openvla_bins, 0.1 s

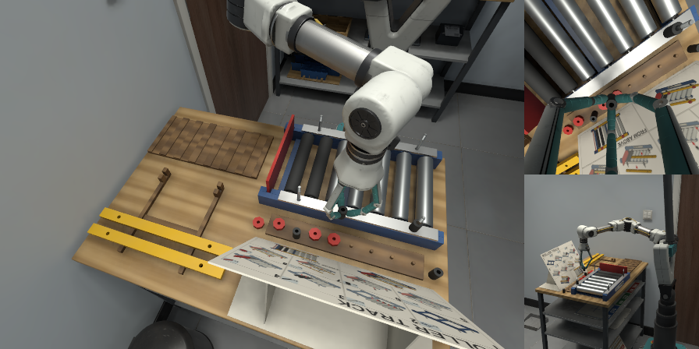R 179 80 613, 7 58 81, 10 81 -58, 14, tips 0 -14 198, 11 6 199, -12 7 199. Base. Camera 683, -7 -57 -82

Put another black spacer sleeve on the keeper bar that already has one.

114 115 127 128 128 128 0 128 129 128 127 128 127 129 128 128 128 128 128
